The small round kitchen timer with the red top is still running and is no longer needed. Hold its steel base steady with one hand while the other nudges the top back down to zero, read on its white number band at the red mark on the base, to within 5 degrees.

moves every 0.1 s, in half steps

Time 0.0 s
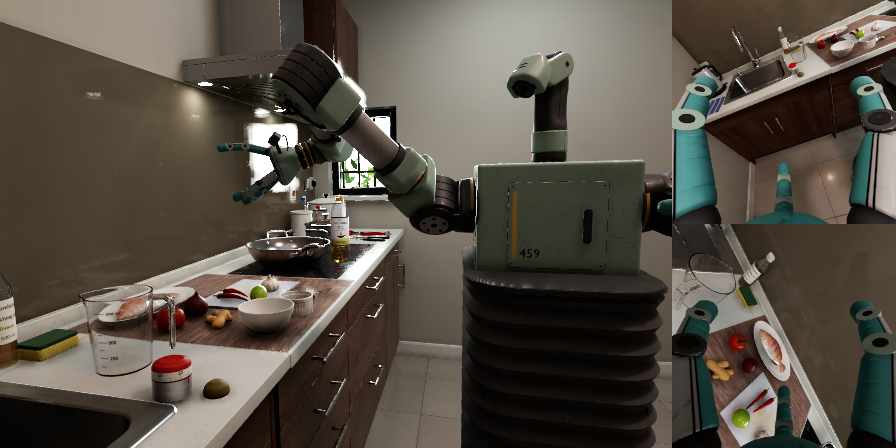C507 R442505492406534489476462589142t500418647i571541647m429541647e488462434 L589517351409523533530484594142t500582647i571459647m429459647e683553361

R502498503t500501500i499500500m501500500 L501498502t500499500i499500500m501501500
R500504493501500497500t500509500i492496500m508496500 L492502507t500491500i492505500m508505500
R497514479503500489500t500512500i490494500m510494500 L479512515503504501500t500488500i490506500m510506500
R491528454505498478500t500511500i491494500m509494500 L456526528508508502500t500489500i490506500m510506500
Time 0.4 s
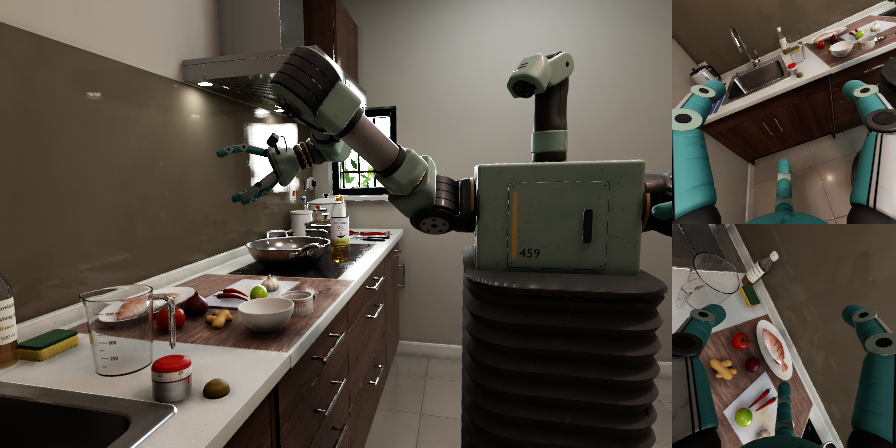C507 R442507490408537489474462589128t500428647i562536647m438536647e487464432 L586519353409523534531483594129t500572647i563464647m437464647e682553361

R484544430511496468500t500508499i491495499m509495499 L433542540513510502500t500492500i491505500m509505500
R480558409513494460500t500506500i491495500m509495500 L413552552517512501500t500494500i490506500m510505500
R477568399513494452500t500505500i491495500m509495500 L401560560517514501500t500495500i490506500m510505500
R477572395514494450500t500506500i490494500m510494500 L396560564518516503500t500495500i490505500m510505500
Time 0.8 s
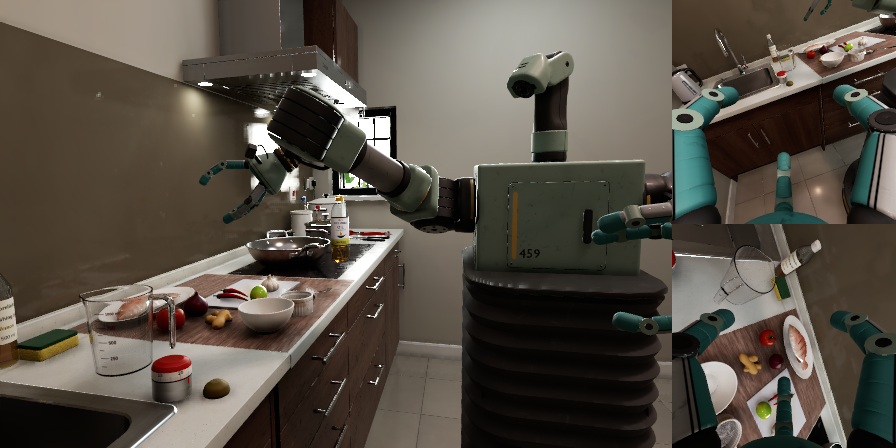C507 R438518473421560490462464585107t500436647i552530647m448530647e488483413 L570528362412518544539474588106t500564647i552470647m448470647e671561362

R477574395514494450500t500507500i490494500m510494500 L396562564517516501500t500493500i490506500m510506500
R478574397514492450500t500508500i491494500m509494500 L397560566519516500500t500492500i496502500m504502500e405552524
R478574397511492449500t500508500i496498500m504498500 L396560564519516500500t500492500i496502500m504503500
R477574395511492449500t500508500i497498500m503498500e534574459 L397560566519518500500t500492500i497502500m503502500
